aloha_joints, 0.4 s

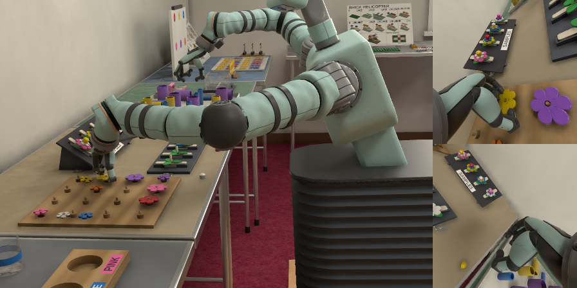R joints 117 98 -81 124 104 -74 68, 548 -265 152, 0 0 -100, 98 18 0, 17, tips 14 18 90, 14 60 91, 6 36 62. L joints 81 72 -56 85 114 -63 -2, 664 260 11, 0 0 -100, -69 72 0, 23, tips 13 -13 91, 14 -60 92, 5 -36 62. Torso joints 81. Base. Camera 205 1478 453, 15 -95 -28, -99 -14 -4
[1.410, 1.252, -0.974, 1.480, 1.998, -1.092, -0.041, 0.28, 0.013, -0.013, 0.091, 0.014, -0.060, 0.092, 0.005, -0.036, 0.062, 2.044, 1.716, -1.408, 2.164, 1.814, -1.294, 1.194, 0.22, 0.014, 0.018, 0.090, 0.014, 0.060, 0.091, 0.006, 0.036, 0.062, 0.081, 0.000, 0.000, 0.000]

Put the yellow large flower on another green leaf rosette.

[1.410, 1.254, -0.974, 1.480, 1.999, -1.093, -0.042, 0.06, 0.014, -0.021, 0.089, 0.015, -0.053, 0.089, 0.005, -0.036, 0.058, 2.044, 1.716, -1.408, 2.164, 1.814, -1.294, 1.194, 0.21, 0.014, 0.018, 0.090, 0.014, 0.061, 0.091, 0.006, 0.036, 0.062, 0.081, 0.000, 0.000, 0.000]
